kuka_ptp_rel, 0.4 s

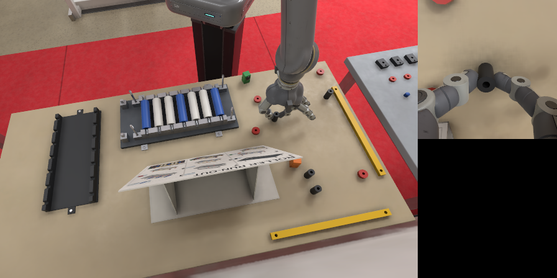R joints -58 42 3 118 -2 21 -68, 280 415 892, -3 5 -100, -49 87 6, 15, tips 0 -22 176, 30 115 165, 0 16 178, -30 118 163. Torso joints 880. Base. Camera 778 403 1594, -38 -22 -90, -44 90 -3

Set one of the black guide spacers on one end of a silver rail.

PTP_REL {A1 8.08, A2 -10.09, A3 1.61, A4 6.27, A5 -2.62, A6 4.88, A7 -6.34}
GRIP(0.2)
SET_thumb({thumb_x 0.0, thumb_y -1.2, thumb_z 0.5})
SET_index({index_x 0.0, index_y -8.5, index_z 5.1})
SET_middle({middle_x 0.0, middle_y 2.1, middle_z 0.8})
SET_ring({ring_x 0.0, ring_y -9.9, ring_z 6.7})
